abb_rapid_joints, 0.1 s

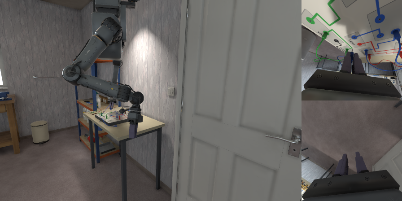R joints -42 14 18 114 -24 -79 40, 154 -447 997, -11 -30 -95, 37 87 -32, 25. L joints -9 70 -91 67 4 42 -10, -59 477 923, -9 -63 -77, 99 -15 0, 11. Torso joints 739. Base. Camera 132 -1224 1355, 15 97 -20, 99 -15 2
T_ROB_R: MoveAbsJ [-41.6,14.1,18.4,113.7,-24.0,-79.4,40.2], vmax, fine, tool0;
T_ROB_R: g_MoveTo 25.5;
T_ROB_L: MoveAbsJ [-8.9,70.2,-91.3,66.7,4.0,42.2,-10.0], vmax, fine, tool0;
T_ROB_L: g_MoveTo 10.8;
Set_torso [738.8];
Set_base [0.0,0.0,0.0];

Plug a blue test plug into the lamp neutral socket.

T_ROB_L: MoveAbsJ [-7.2,65.2,-91.9,59.8,1.4,43.6,-11.5], vmax, fine, tool0;
T_ROB_L: g_MoveTo 0.4;
Set_base [0.1,0.0,0.0];
